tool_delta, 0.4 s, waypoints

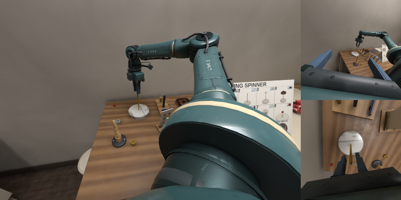R -79 302 540, 0 100 0, 54 0 -84, 28. L -422 70 -19, 33 14 93, 94 3 -34, 110. Base. Head -55 35. Camera 1337, 0 57 82, 100 0 0

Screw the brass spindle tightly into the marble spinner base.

R500500501500500399500 L500500500 B500500500 E501500
